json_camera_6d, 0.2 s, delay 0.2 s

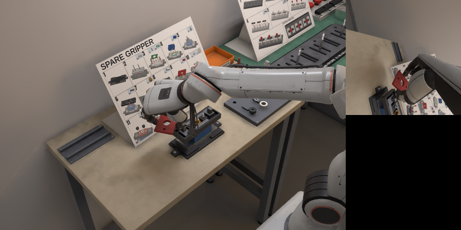R -18 24 1173, 12 41 90, -96 -17 21, 32, tips 21 30 177, 21 104 178, 9 64 89, -15 61 79, -31 59 72. Base. Camera 942, -4 -74 -67
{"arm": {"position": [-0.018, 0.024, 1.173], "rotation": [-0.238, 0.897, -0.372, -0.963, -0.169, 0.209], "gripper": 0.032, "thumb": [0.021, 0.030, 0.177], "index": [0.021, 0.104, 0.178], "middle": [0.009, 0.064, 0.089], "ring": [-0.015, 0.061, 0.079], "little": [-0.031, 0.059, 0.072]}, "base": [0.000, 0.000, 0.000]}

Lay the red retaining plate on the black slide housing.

{"arm": {"position": [0.033, -0.013, 1.184], "rotation": [-0.486, 0.832, -0.266, -0.835, -0.352, 0.422], "gripper": 0.017, "thumb": [0.022, 0.044, 0.175], "index": [0.023, 0.091, 0.176], "middle": [0.009, 0.063, 0.089], "ring": [-0.015, 0.062, 0.079], "little": [-0.031, 0.059, 0.072]}, "base": [0.000, 0.000, 0.000]}
